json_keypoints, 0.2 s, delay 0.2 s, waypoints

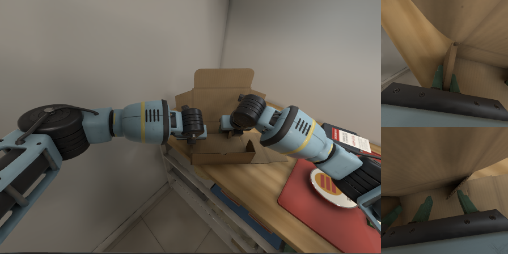R 593 -162 63, 47 2 -88, 3 -100 0, 61. L 582 0 23, 47 1 -89, 3 -100 0, 9. Base. Head 0 45. Camera 182 1 493, 71 0 -71, 0 -100 0
{"right": {"points": [536.1, -164.5, 168.4, 591.7, -122.0, 62.9, 594.1, -202.6, 62.5]}, "left": {"points": [525.9, -1.8, 129.5, 582.2, -14.9, 23.3, 581.3, 14.2, 23.2]}, "base": [0.0, 0.0, 0.000], "head": [0.001, 0.785]}

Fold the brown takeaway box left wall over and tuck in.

{"right": {"points": [516.0, -224.9, 208.3, 571.8, -189.0, 102.9, 574.0, -255.7, 102.5]}, "left": {"points": [523.5, 0.4, 123.0, 580.4, -12.1, 17.4, 580.0, 12.3, 17.2]}, "base": [0.1, -0.2, -0.001], "head": [-0.007, 0.784]}
